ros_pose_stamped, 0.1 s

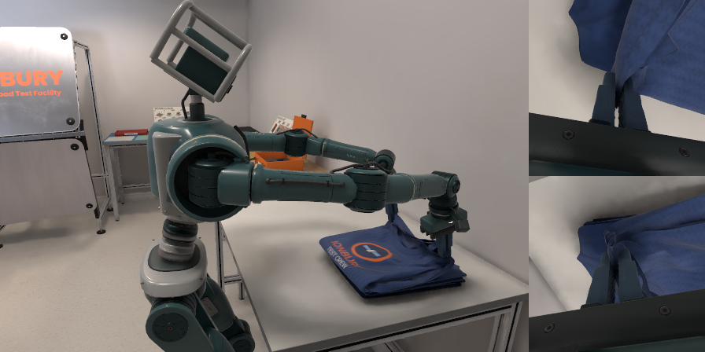R 677 -170 114, 23 6 -97, -97 -7 -23, 6. L 664 68 116, 24 -1 -97, -97 -8 -24, 6. Base. Camera 30 -895 581, 18 94 -28, 98 -19 -1
right_pose: {position: {x: 0.6768, y: -0.1699, z: 0.1145}, orientation: {x: -0.727, y: 0.676, z: -0.065, w: 0.101}}
right_gripper: {position: 0.0063}
left_pose: {position: {x: 0.6636, y: 0.0679, z: 0.1161}, orientation: {x: -0.728, y: 0.675, z: -0.094, w: 0.079}}
left_gripper: {position: 0.0060}
base: {forward: 0.0000, left: 0.0000, turn_left: 0.000}

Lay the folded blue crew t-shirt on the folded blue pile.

right_pose: {position: {x: 0.6795, y: -0.1698, z: 0.1125}, orientation: {x: -0.727, y: 0.675, z: -0.065, w: 0.106}}
right_gripper: {position: 0.0046}
left_pose: {position: {x: 0.6663, y: 0.0681, z: 0.1131}, orientation: {x: -0.727, y: 0.674, z: -0.099, w: 0.083}}
left_gripper: {position: 0.0043}
base: {forward: 0.0000, left: 0.0002, turn_left: 0.000}
